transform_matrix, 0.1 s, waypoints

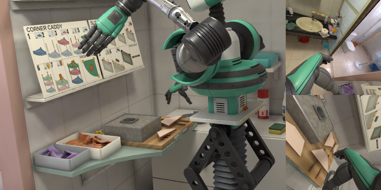R 378 -338 999, 8 -45 -89, 98 18 0, 96, tips 15 -12 123, 21 106 124, 4 106 125, -13 107 122, -28 104 102. L 264 403 1397, 81 -13 -57, 12 -92 38, 96, tips 15 12 123, 21 -106 124, 4 -106 125, -13 -107 122, -28 -104 102. Base. Camera -576 1322 1472, 57 -80 -22, -82 -56 -7
right matrix: -0.162 0.983 0.084 0.378 0.872 0.182 -0.454 -0.338 -0.462 0.000 -0.887 0.999; gripper: 0.096; thumb: 0.015 -0.012 0.123; index: 0.021 0.106 0.124; middle: 0.004 0.106 0.125; ring: -0.013 0.107 0.122; little: -0.028 0.104 0.102
left matrix: 0.573 0.118 0.811 0.264 0.373 -0.919 -0.130 0.403 0.730 0.377 -0.570 1.397; gripper: 0.096; thumb: 0.015 0.012 0.123; index: 0.021 -0.106 0.124; middle: 0.004 -0.106 0.125; ring: -0.013 -0.107 0.122; little: -0.028 -0.104 0.102
base: 0.000 0.000 0.000

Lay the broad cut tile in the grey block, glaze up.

right matrix: -0.158 0.983 0.092 0.377 0.871 0.183 -0.456 -0.336 -0.465 0.009 -0.885 1.001
left matrix: 0.572 0.117 0.812 0.262 0.374 -0.918 -0.131 0.406 0.730 0.379 -0.569 1.397
base: 0.021 -0.032 0.072
